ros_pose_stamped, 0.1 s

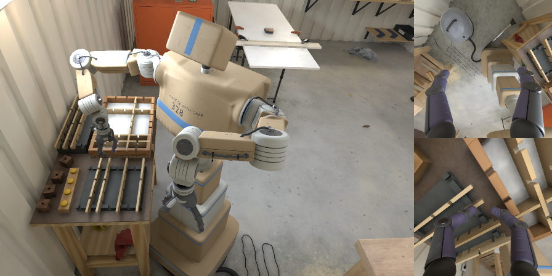R 248 -377 88, 0 0 -100, -100 -3 0, 25, tips 0 -21 145, 0 21 146. L 405 211 335, 0 0 -100, 0 -100 0, 126, tips 0 75 146, 0 -74 147. Base. Camera 779 495 1137, -62 -37 -69, -58 81 8
right_pose: {position: {x: 0.2477, y: -0.3771, z: 0.0876}, orientation: {x: 0.716, y: -0.698, z: -0.001, w: 0.002}}
right_gripper: {position: 0.0252}
right_thumb: {thumb_x: 0.0000, thumb_y: -0.0206, thumb_z: 0.1455}
right_index: {index_x: 0.0000, index_y: 0.0211, index_z: 0.1462}
left_pose: {position: {x: 0.4045, y: 0.2109, z: 0.3352}, orientation: {x: -1.000, y: 0.000, z: 0.001, w: 0.000}}
left_gripper: {position: 0.1261}
left_thumb: {thumb_x: 0.0000, thumb_y: 0.0746, thumb_z: 0.1460}
left_index: {index_x: 0.0000, index_y: -0.0740, index_z: 0.1466}
base: {forward: 0.0000, left: 0.0000, turn_left: 0.000}

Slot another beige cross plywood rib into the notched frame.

right_pose: {position: {x: 0.2949, y: -0.3563, z: 0.0871}, orientation: {x: 0.603, y: -0.798, z: 0.001, w: 0.002}}
right_gripper: {position: 0.0250}
right_thumb: {thumb_x: 0.0000, thumb_y: -0.0203, thumb_z: 0.1458}
right_index: {index_x: 0.0000, index_y: 0.0208, index_z: 0.1461}
left_pose: {position: {x: 0.4037, y: 0.2110, z: 0.3355}, orientation: {x: -1.000, y: 0.000, z: 0.000, w: 0.000}}
